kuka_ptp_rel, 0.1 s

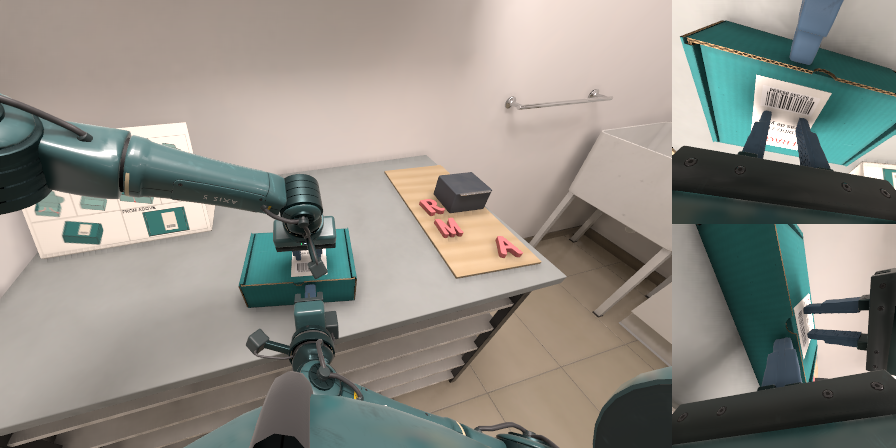R joints 9 10 -63 114 -53 -77 -24, 423 -8 909, 95 -4 -30, 30 -1 95, 0. L joints 104 7 -120 92 -98 59 85, 502 -10 936, 34 -1 -94, 5 100 0, 32. Torso joints 424. Base. Head -9 41. Camera 112 -13 1360, 74 -11 -66, -15 -99 0

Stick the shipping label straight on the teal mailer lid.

R: PTP_REL {A1 -0.32, A2 0.03, A3 -0.23, A4 0.59, A5 -0.32, A6 -0.38, A7 -0.23}
R: GRIP(0.1)
L: PTP_REL {A1 0.64, A2 0.37, A3 0.19, A4 1.80, A5 -0.26, A6 0.41, A7 1.28}
